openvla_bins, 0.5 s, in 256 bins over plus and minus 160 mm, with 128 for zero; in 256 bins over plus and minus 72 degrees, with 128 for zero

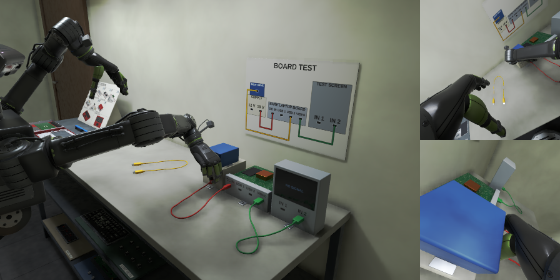R 12 141 1089, 11 92 36, 65 21 -73, 5, tips 15 36 124, 23 56 125, 6 56 126, -10 41 58, -20 38 54. L -342 -157 1011, 0 95 31, -74 21 -64, 96, tips 15 12 123, 21 -106 124, 4 -106 125, -13 -107 122, -28 -104 102. Base. Camera 521, 0 -95 -31

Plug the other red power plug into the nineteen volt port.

128 127 130 128 128 128 0 122 98 147 130 144 136 129 144 137 128 128 128 127 128 128 127 128 127 128 128 128 255 128 128 128 128 128 128 128 128 128 128 128 128 128 128 128 128 128 128
